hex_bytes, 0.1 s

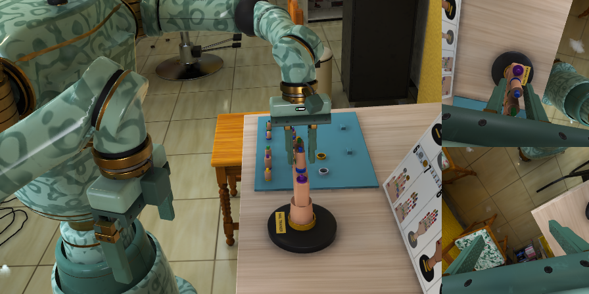R -145 419 464, 0 100 0, 36 0 93, 110. L 103 516 776, -2 98 -17, -100 -1 6, 30. Base. Camera 1463, -6 52 85, 99 11 0

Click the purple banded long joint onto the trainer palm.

80080080080080080000080C8037B8800800800BAB800800800
